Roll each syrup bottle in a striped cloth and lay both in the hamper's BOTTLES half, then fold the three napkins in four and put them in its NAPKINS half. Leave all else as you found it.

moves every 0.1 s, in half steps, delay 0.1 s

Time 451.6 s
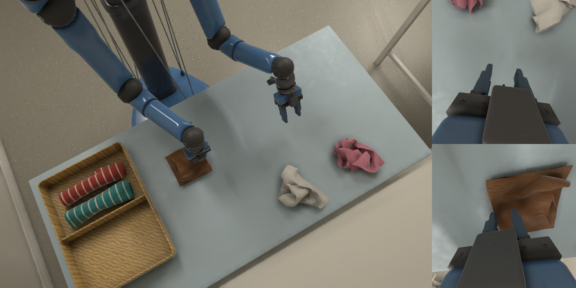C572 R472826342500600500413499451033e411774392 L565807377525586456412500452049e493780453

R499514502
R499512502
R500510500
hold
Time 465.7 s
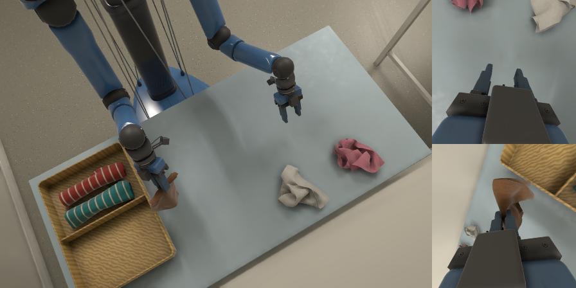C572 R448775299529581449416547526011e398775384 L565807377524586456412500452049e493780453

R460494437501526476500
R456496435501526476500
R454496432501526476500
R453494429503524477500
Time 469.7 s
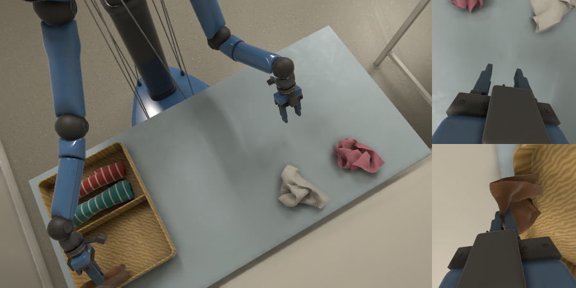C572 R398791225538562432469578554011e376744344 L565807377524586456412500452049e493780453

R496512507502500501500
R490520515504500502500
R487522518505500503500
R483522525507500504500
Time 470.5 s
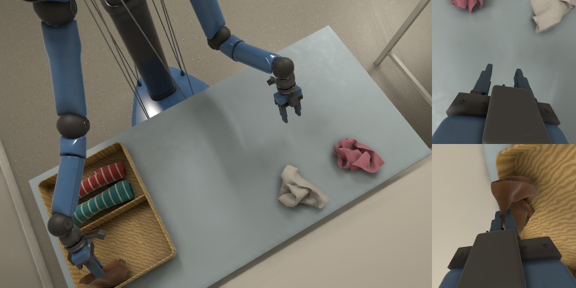C572 R393798232535569436466573560011e374751350 L565807377524586456412500452049e493780453

R476532539516500508500
R477538537517500511500
R477540537519500512500
R477542537521500511500
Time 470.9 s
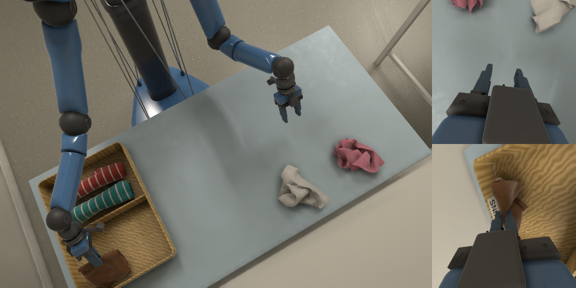C572 R387806242530579446461562569011e373756354 L565807377524586456412500452049e493780453

R475544537523500512500
R478544534522500513500
R480540530521500513500
R485532526516500508500
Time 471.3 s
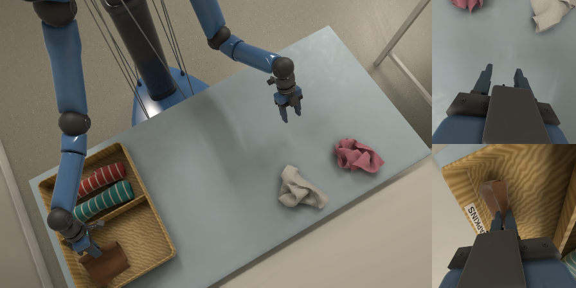C572 R382816250522589460456546578011e372754352 L565807377525586456412500452049e493780453

R487524521513500506500
R489520517511500505500
R493516514509500504500
R494514513506500505500
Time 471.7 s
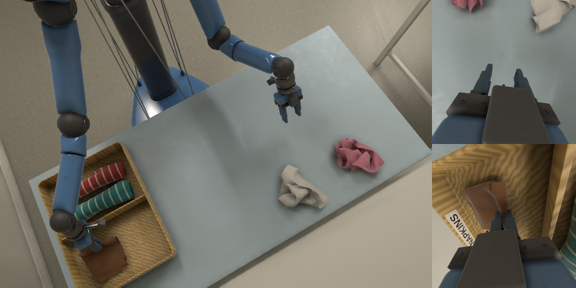C572 R379822254518593469455536581011e372753351 L565807377524586456412500452049e493780453

R495512511504500504500
hold
hold
hold
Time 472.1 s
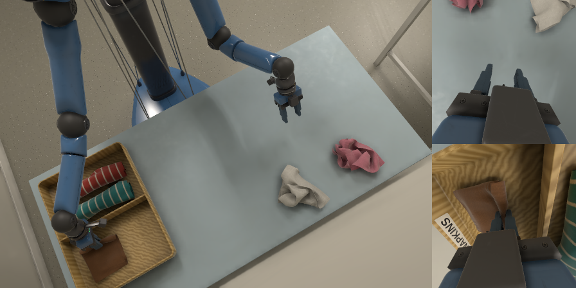C572 R378824256515595471454533582011e372753351 L565807377524586456412500452049e493780453

R498500504504500502500
R496500509507500504500
R494500513509500504500
R495500513509500504500
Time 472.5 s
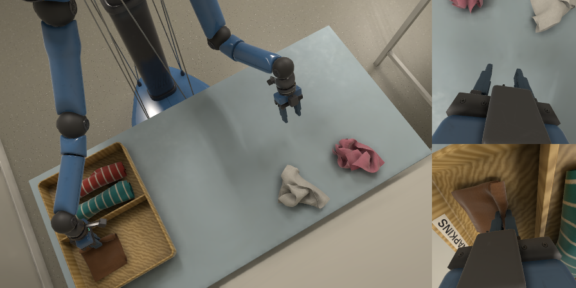C572 R377824257513596475453528584011e373752350 L565807377524586456412500452049e493780453

R495498513509500504500
R496498509507500504506
R497500505
R499500502502500501510
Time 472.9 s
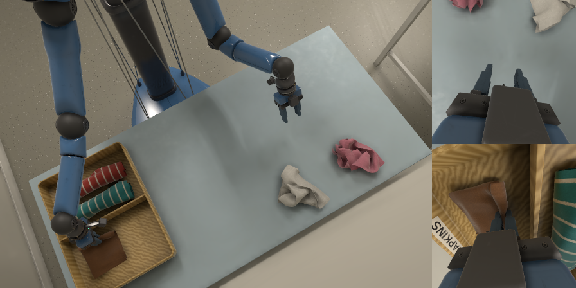C572 R377824259511597480452523585011e373751349 L565807377524586456412500452049e493780453

R500500500500500500506
hold
R500500500500500500493
hold
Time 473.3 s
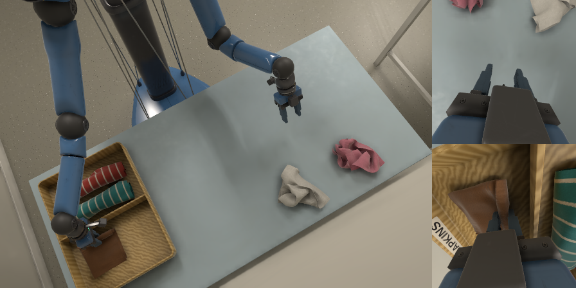C572 R377824259511597480452522585021e373750349 L565807377524586456412500452049e493780453

hold
hold
hold
R500500500500500500509
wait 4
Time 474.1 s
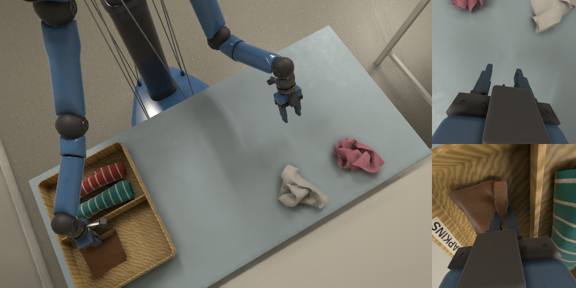C572 R377824259511597480452522585015e373750349 L565807377524586456412500452049e493780453

hold
hold
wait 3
R499492502
R497486505
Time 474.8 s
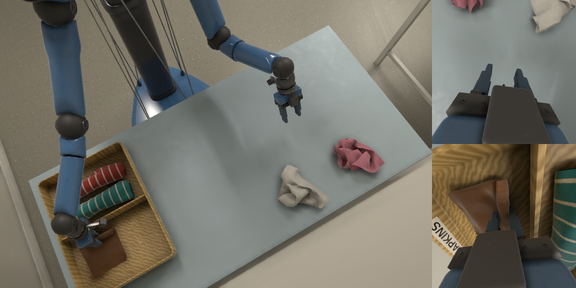C572 R377823259511597480452522585024e373751349 L565807377524586456412500452049e493780453

R496482507
R497478505
R497474505
R499472506
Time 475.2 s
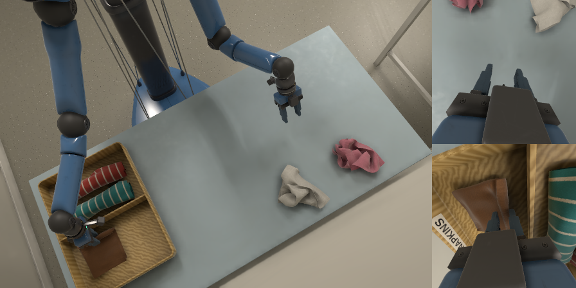C572 R376819260511597480452523585024e373753351 L565807377524586456412500452049e493780453

R503464504498500499500
R511456501496500498500
R517456502495500497500
R521456502493500496500
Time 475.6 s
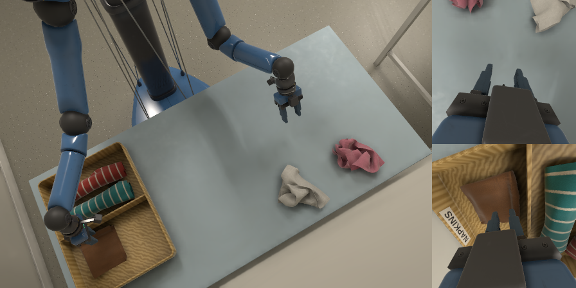C572 R377811261512597478453525585024e373756353 L565807377525586456412500452049e493780453

R531458500493496496500
R541464498495492497500
R549468496494492499500
R552470495494492499500
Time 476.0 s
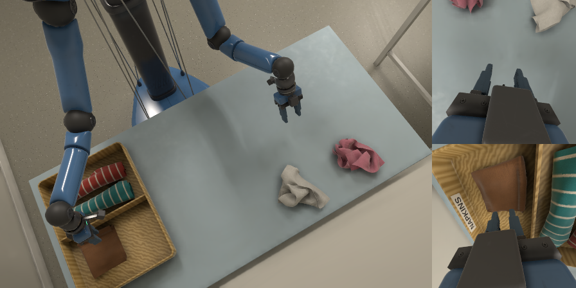C572 R386802260515595473450531581024e376758355 L565807377525586456412500452049e493780453

R546478498494492499500
R535482497494494499500
R521490499
hold
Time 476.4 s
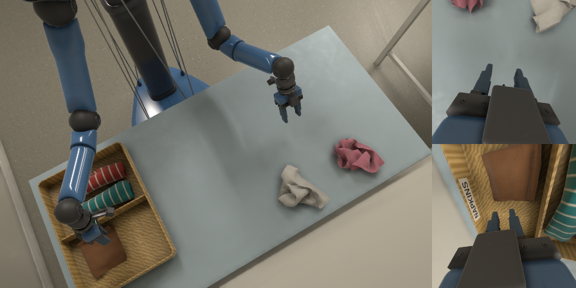C572 R394798260516594470446534577024e380758356 L565807377524586456412500452049e493780453

hold
hold
hold
R504498504495494502500 L499500497502502496500
R511496510488488501500 L496500494504504493497
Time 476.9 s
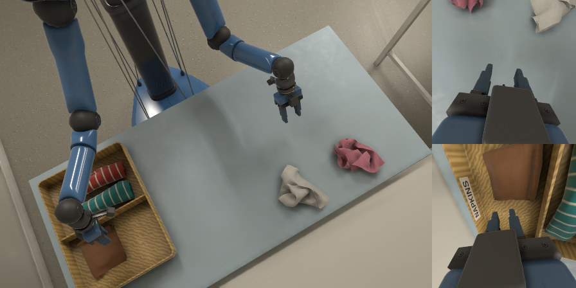C572 R394798260516594470446534577024e380758356 L565807377525586456412501452049e493780453

R517496515486484502500 L495502493504506488500
R522494518484482501503 L493502492505508487500
R525494522483480503500 L492502489505510487500
R529492523481478502500 L491502487505510487496
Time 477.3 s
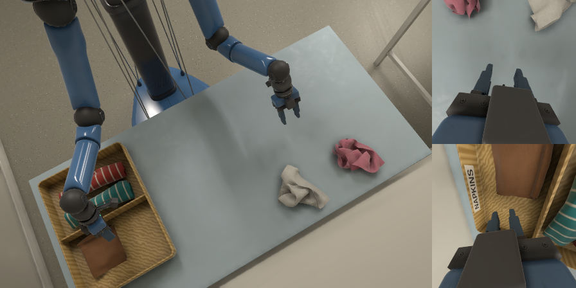C572 R398797263520590462437542565024e380764362 L564807375530586458410510457046e492781453

R531492527480476504500 L490504484505510485500
R535492529479474503500 L490504484505510485500
R537490530479474503500 L488504483505512485500
R537490532479474503500 L489504481506512483497
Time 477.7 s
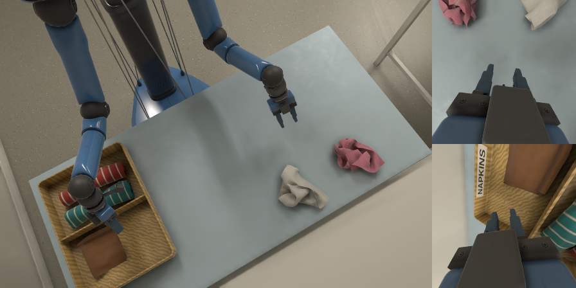C572 R406795269526584452425549545027e381771371 L562808371536584459409522465045e489781453

R538490535477474502500 L488504480506512483500
R540490536477472502503 L488504480506512483500
R540490536476472504500 L488504480506512483500
R542490537476472504500 L488502478506510483497
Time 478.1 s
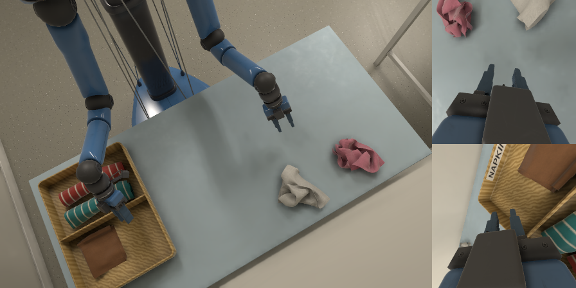C572 R415792278536574443417553516027e382778385 L559810366544580459410537476042e486782452

R542490537477472502500 L488504478506510483500
R538490535477474502500 L490504479506512483500
R537492534479474503500 L489504481505512485500
R536492536479474503500 L489504481505510485500
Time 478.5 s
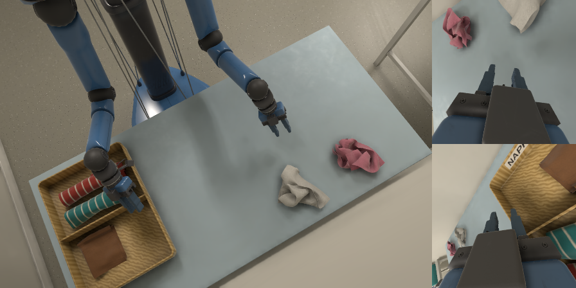C572 R424791286547565440415551489030e381782394 L556810362550576459414549485039e484782451

R535492538479476503500 L490506479505510487500
R535494538479476503500 L493508479506510487497
R536494540479474503500 L494508477506510487500
R537494543477472502500 L493508474505508487500
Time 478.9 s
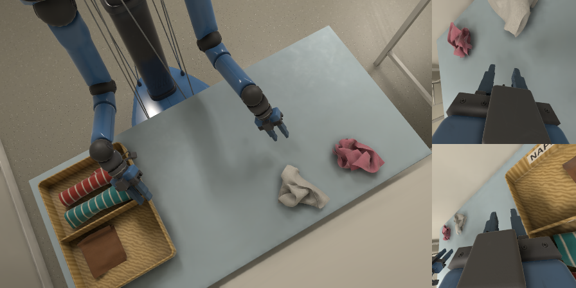C572 R431789293555557439417547468030e380784401 L555812358554573459418557493039e483782450

R537494546477472502500 L491510473505508487496
R538494548477472502503 L491510473505510485500
R537494550476472504500 L492510471505510485500
R537494550476472504500 L494512472505510487500
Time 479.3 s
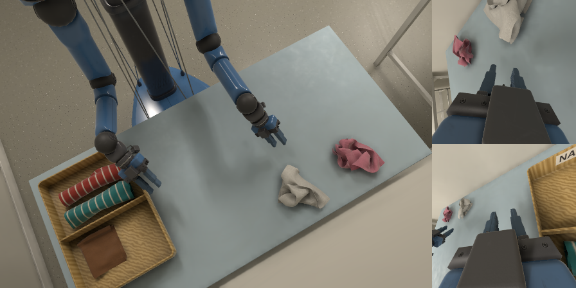C572 R439788304567547443426537444030e379785409 L553814351559569458425566501035e483781448

R537494550477474502500 L494512472505510487500
R536494549479474503500 L494512472505510487500
R533494546479474503500 L494510472505510487497
R531494545479474503500 L493510474505508489500
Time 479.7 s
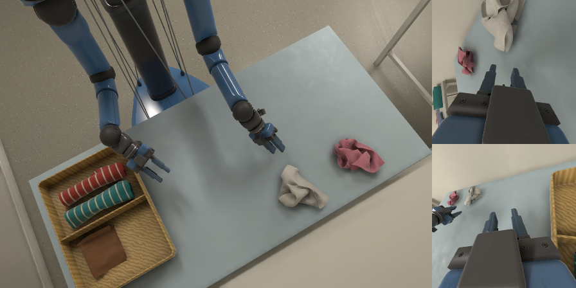C572 R447787315577540450439524425033e377786416 L552817345563564455432573509035e483780445

R530496542479476503500 L495508475505508489500
R528496541481476502500 L496508478504508488500
R525496535483478503500 L496508482503508490500
R520496530483480503500 L496506482503506490500
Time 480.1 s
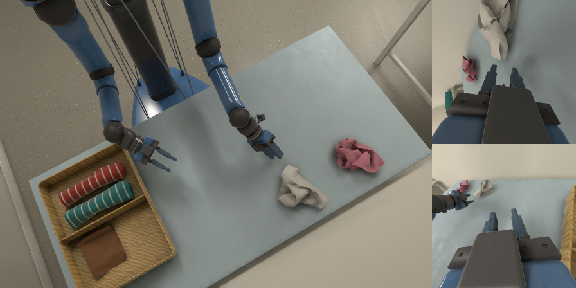C572 R454786324585534459453510412033e376786420 L551819340565560454439578516032e483779441

R516498526486482502500 L496504485504506491500
R512498520488486501500 L498504490504506493497
R506498510493492501500 L498504495502502496497
R503500504 L498500499500500500497
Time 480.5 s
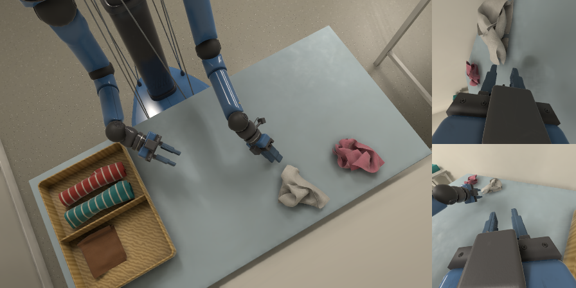C572 R457785329589531466464500407033e376786421 L550820337567557453445581521031e483778439

hold
hold
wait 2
L506502496501502498500
L514504494504504497500
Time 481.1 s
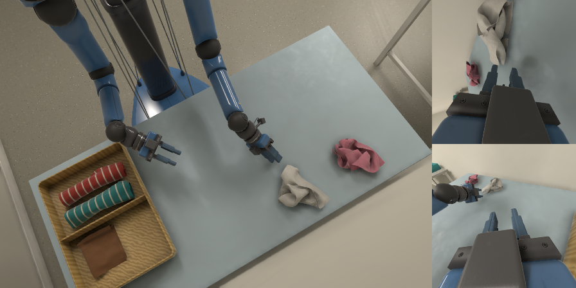C572 R457785329589531466464499407033e376786421 L550820337567558453445581520029e483778439

L522506488504504496500
L527506487504504496500
L527508487504504497500
L525506486504502497500
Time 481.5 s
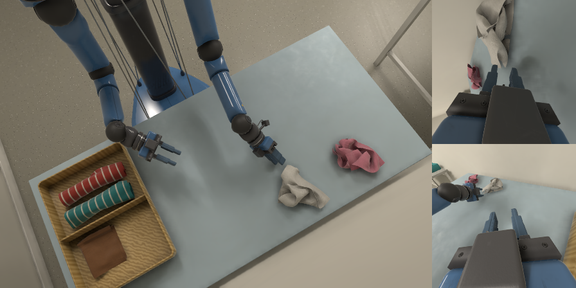C572 R457785329589531466464500407033e376786421 L555822334567557452448582525029e486775435

L522504487503502499500
L521502486
L520504488
L520504488
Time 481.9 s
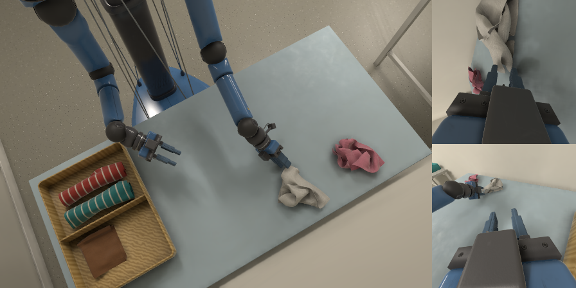C572 R457785329589531466464500407033e376786421 L560823331567557452449582527029e489772430

L515502488
L511502492
L506500496
hold
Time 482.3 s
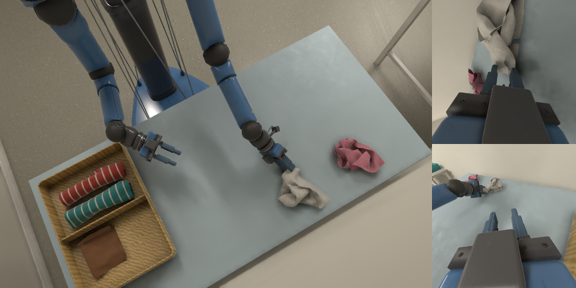C572 R457785329589531466464500407033e376786421 L564824329567557452449582527029e492770427

hold
L500498500500500500490
hold
hold
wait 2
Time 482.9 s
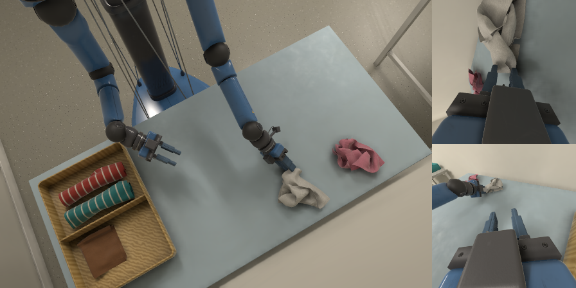C572 R457785329589531466464500407033e376786421 L564824329567557452449582527023e492770427

hold
L500500500500500500490
hold
hold
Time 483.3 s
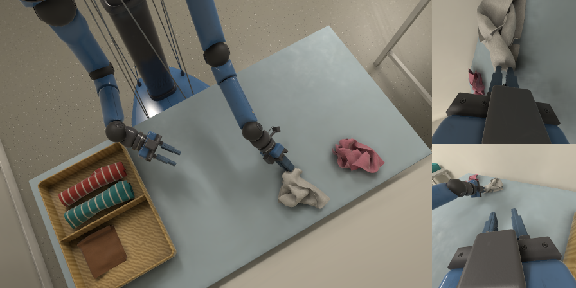C572 R457785329589531466464500407033e376786421 L564824329567558452449582527008e492770427

hold
L499498502500500500495
hold
L500500500
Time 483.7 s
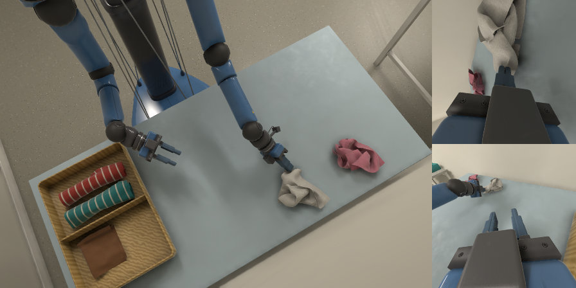C572 R457785329589531466464500407033e376786421 L564824329567557452449582527001e492770427

hold
hold
hold
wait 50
L498488499
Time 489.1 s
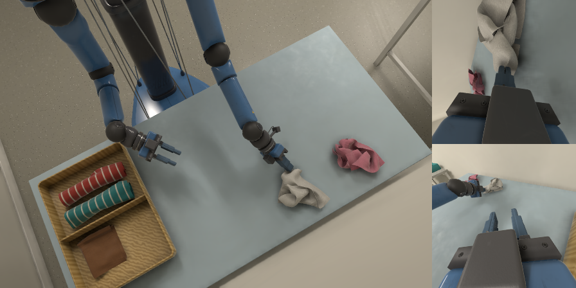C572 R457785329589531466464500407033e376786421 L564824329567558452449582527001e492770427

L498474499
L497462501
L497456501
L498450499
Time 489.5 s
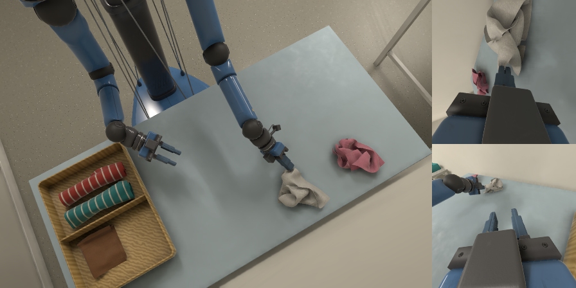C572 R457785329589531466464500407033e376786421 L563818329566558452449581527001e491771428

L498446499
L494442499499504497500
L491440500497510496500
L487436503496514496500
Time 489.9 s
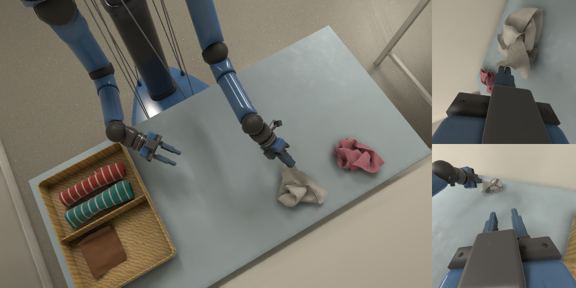C572 R457785329589531466464500407033e376786421 L562806329566557451450582528001e490772430

L485432504496516496500
L481430506496518494500
L479426505496518494500
L478428504496518496500
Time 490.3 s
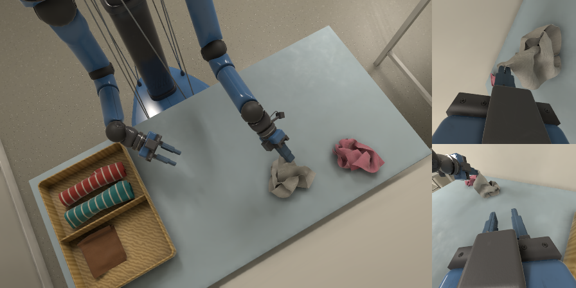C572 R457785329589531466464500407033e376786421 L558789330560552440458585532001e488775435

L478428504494520495500
L477432506495520493500
L474434507495518493500
L470436507496518496500
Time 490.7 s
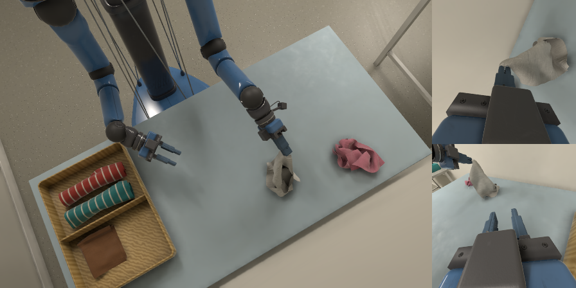C572 R457785329589531466464500407033e376786421 L553775331554548430466588534001e488776438

L464438509496516496500
L457438510496516496500
L453438510496518496500
L448436510496518496500
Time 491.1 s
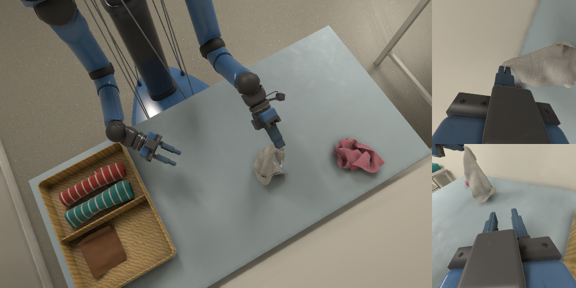C572 R457785329589531466464500407033e376786421 L545761333546543423473590535001e487777439

L445436511496518496500
L445438511496518496500
L446440509496516496500
L448442510496516496500
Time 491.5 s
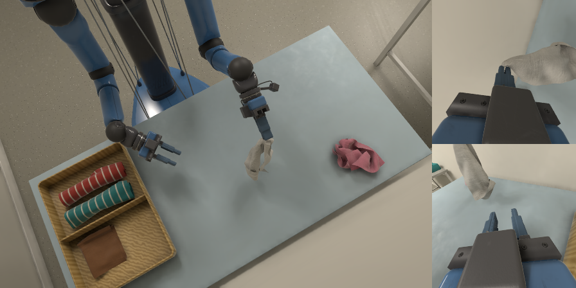C572 R457785329589531466464500407033e376786421 L531746335536539415482592535001e486777439

L451448509496516496500
L455454509497514496500
L461460507497512496500
L470466505497512496500
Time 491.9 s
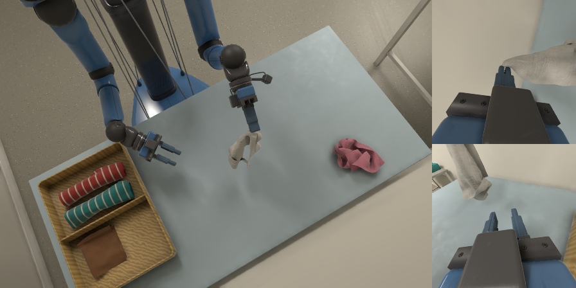C572 R457785329589531466464500407033e376786421 L522737337528536411488593534001e485777437

L476476504497510496500
L487486503
L496496500500502500500
hold
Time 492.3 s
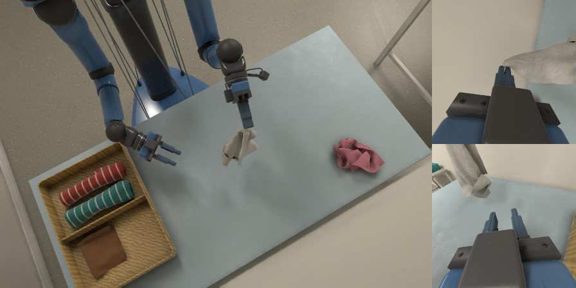C572 R457785329589531466464500407033e376786421 L518732338524534409492594533001e485776435

hold
hold
hold
hold
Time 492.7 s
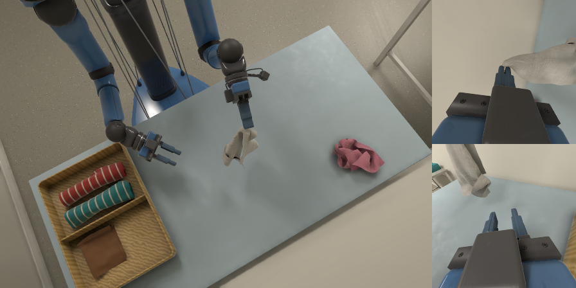C572 R457785329589531466464500407033e376786421 L518732338524535409492594533001e486776435

hold
hold
hold
hold
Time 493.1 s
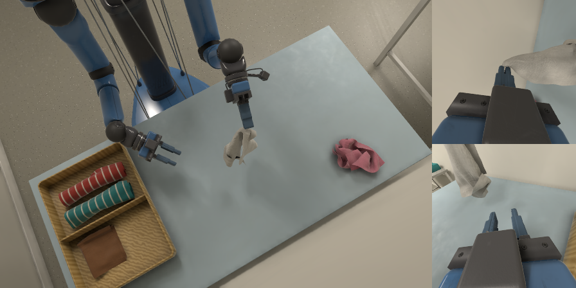C572 R457785329589531466464500407033e376786421 L518732338524535409492594533001e486776435

hold
hold
hold
hold
